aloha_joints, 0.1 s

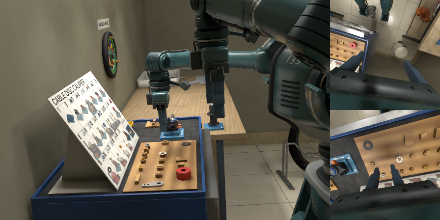R joints 87 53 -81 107 90 -97 58, 444 -237 93, -1 0 -100, 7 100 0, 31. L joints 133 50 -98 120 -54 98 -110, 326 183 263, 0 0 -100, 0 100 0, 110. Torso joints 459. Base. Camera 419 953 466, 1 -97 -26, -100 1 -8
[2.313, 0.877, -1.711, 2.086, -0.948, 1.717, -1.920, 1.00, 1.516, 0.926, -1.415, 1.862, 1.578, -1.692, 1.009, 0.28, 0.459, 0.000, 0.000, 0.000]

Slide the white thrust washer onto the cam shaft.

[2.310, 0.879, -1.714, 2.092, -0.952, 1.711, -1.917, 1.00, 1.509, 0.811, -1.434, 1.832, 1.560, -1.669, 1.092, 0.28, 0.462, 0.000, 0.000, 0.000]
